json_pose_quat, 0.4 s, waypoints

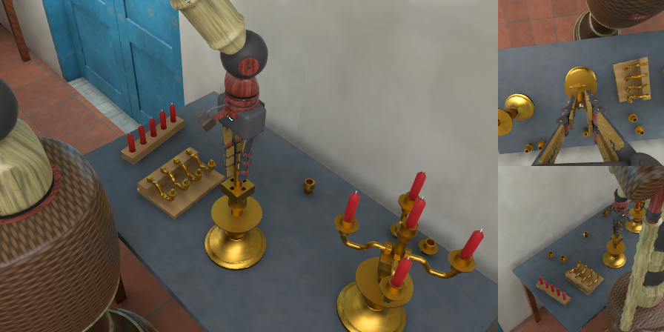R 431 -204 1010, -1 0 -100, 0 100 0, 17. Base. Camera -22 -741 1700, 48 53 -70, 77 -64 4
{"arm": {"position": [0.431, -0.204, 1.010], "rotation": [0.004, 0.002, -1.000, -0.002], "gripper": 0.017}, "base": [0.000, 0.000, 0.000]}

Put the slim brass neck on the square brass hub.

{"arm": {"rotation": [0.004, 0.002, -1.000, -0.003], "gripper": 0.036}}
